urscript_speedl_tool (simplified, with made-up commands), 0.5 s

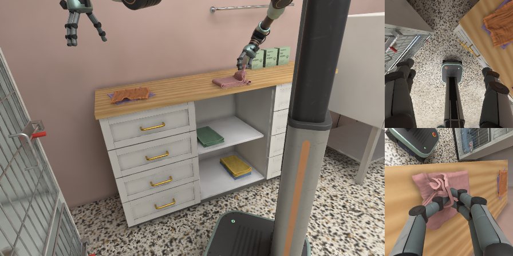R 277 280 1355, -52 76 -40, -78 -61 -15, 0, tips 0 -8 146, 12 7 148, -12 5 147. L -379 40 863, 0 100 0, 40 0 92, 126, tips 0 75 145, 12 -74 147, -12 -74 147. Camera 1249, -3 44 90, 100 7 0

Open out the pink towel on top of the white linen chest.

right: speedl(in_tool([0.010, 0.081, -0.009, 0.50, 0.43, 0.15]), a=5)
right: rq_move(254)
right: set_thumb([0.000, 0.000, 0.000])
right: set_index([0.000, 0.000, 0.000])
right: set_middle([0.000, 0.000, 0.000])
left: speedl(in_tool([0.000, 0.000, 0.000, 0.00, 0.00, 0.00]), a=5)
left: rq_move(0)
left: set_thumb([0.000, 0.000, 0.000])
left: set_index([0.000, 0.000, 0.000])
left: set_middle([0.000, 0.000, 0.000])
